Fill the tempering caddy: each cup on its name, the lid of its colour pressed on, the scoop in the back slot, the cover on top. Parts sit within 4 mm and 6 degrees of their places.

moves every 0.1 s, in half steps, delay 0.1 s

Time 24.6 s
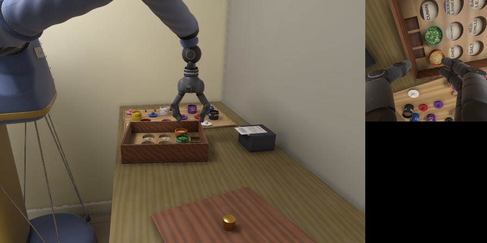C519 R509587518500600500402500520071t500452677i515546678m485546678e468462423

R540496593e532506588
R540498593e530508592
R540496595e526508594
R540498593e522510594
R540498593
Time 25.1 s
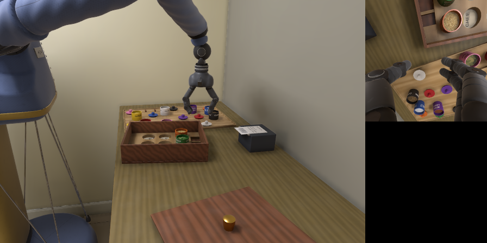C519 R521587544499600500402499520071t500452677i515546678m485546678e477462449

R542498593
R540498593
R540498593
R540500591
R538506589500502498500e499520606
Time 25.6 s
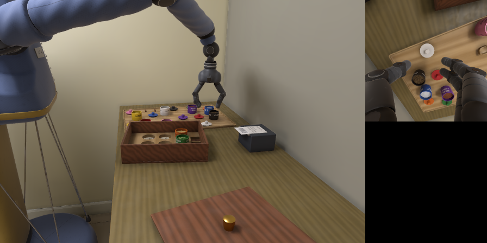C519 R533587570499600500402499520071t500452677i515546678m485546678e481465477

R535512582e495524600
R529518570
R521524547
R512524529
R503518512
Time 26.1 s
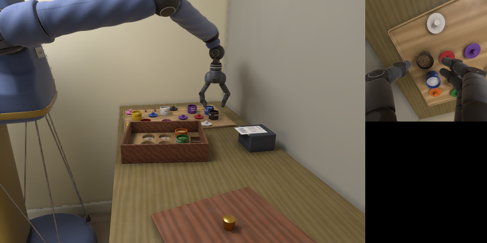C519 R542592588499600499402499521071t500452677i515546678m485546678e480472503

R498510504
hold
hold
hold
hold
hold
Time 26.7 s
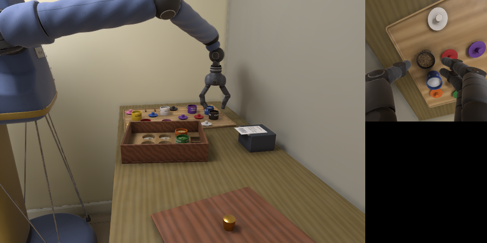C519 R543595589500600500402500521071t500452677i515546678m485546678e480474504

R498508500t500505500i500495500m500495500
R500518498
R500528498t500505500m500495500
R500532500t500505500i500495500m500495500
R498528500t500505500i500495500m500495500
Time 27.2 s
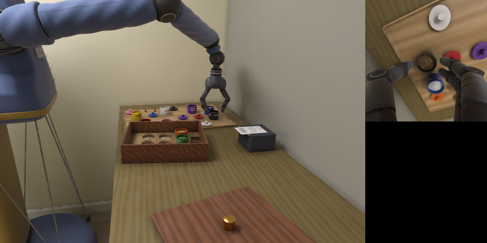C519 R543599589500600500402500521063t500456677i515542678m485542678e481477505

R498518500t500505500i500495500m500495500
Rt500505500i500495500m500495500
R496500502t500505500i500495500m500494500
Rt500505500i500495500m500494500
Rt500501500i500495500m500494500
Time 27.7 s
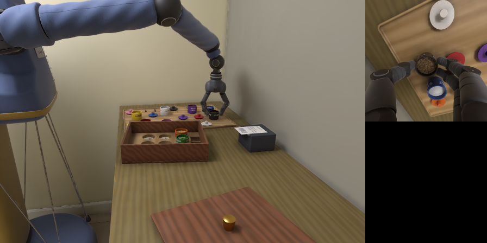C519 R543604589500600500402500521048t500464677i515534678m485534678e481480505

Rt500503499i500498500m500498499
R498496500t500509498i500495499m500494498
R498486500t500515496i500492498m500491497
R498474502t500515496i500491497m500490497
R496460502t500515496i500489497m500489497
R496454500m500488497
